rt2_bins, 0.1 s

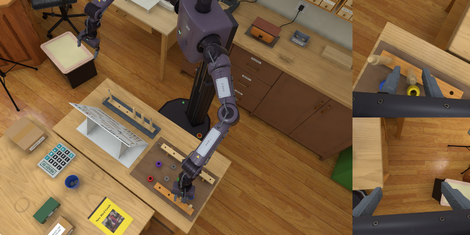R 634 -281 1112, 34 -3 -94, 57 -79 24, 110. L 421 725 972, 20 30 -93, 82 -57 0, 40. Base. Camera 641 887 2326, -25 -40 -88, -92 38 9

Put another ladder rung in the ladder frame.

0 128 128 128 128 128 128 0 128 128 128 128 128 128 163 128 128 128
